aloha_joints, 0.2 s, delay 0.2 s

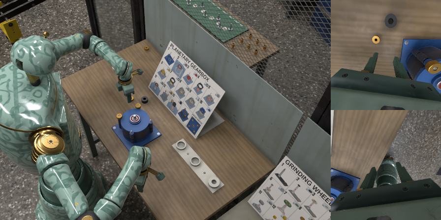R joints 71 76 -68 126 120 -111 -66, 369 -342 174, 1 1 -100, -50 -87 -1, 55. L joints 65 44 -74 114 105 -114 -69, 414 185 88, 0 0 -100, 12 -99 0, 44. Torso joints 351. Base. Camera 281 -987 1511, 16 58 -80, 96 -28 0
[1.142, 0.767, -1.291, 1.985, 1.840, -1.986, -1.210, 0.40, 1.245, 1.334, -1.189, 2.199, 2.091, -1.933, -1.146, 0.50, 0.351, 0.000, 0.000, 0.000]

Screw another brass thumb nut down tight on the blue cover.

[1.104, 0.822, -1.296, 1.892, 1.755, -1.869, -0.828, 0.40, 1.245, 1.334, -1.189, 2.198, 2.091, -1.933, -1.146, 0.50, 0.351, 0.000, 0.000, 0.000]
